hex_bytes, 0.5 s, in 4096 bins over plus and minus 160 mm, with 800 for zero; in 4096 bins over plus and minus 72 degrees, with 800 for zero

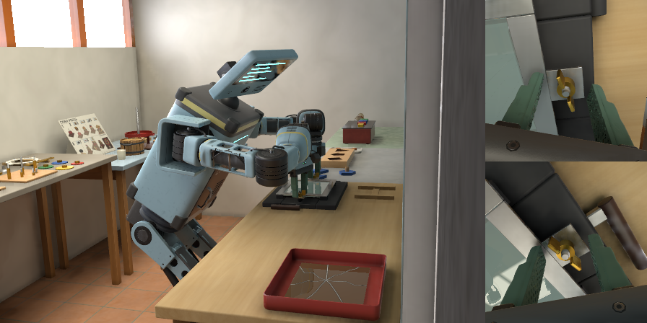R 182 482 1857, 1 100 1, -64 2 -77, 45. L 267 480 2131, 0 100 -1, 60 1 80, 46. Base. Camera 533, -1 19 98, 100 4 0

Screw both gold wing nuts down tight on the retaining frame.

7CA86055C7FE7FA8009628507FC58180080080093F800800800
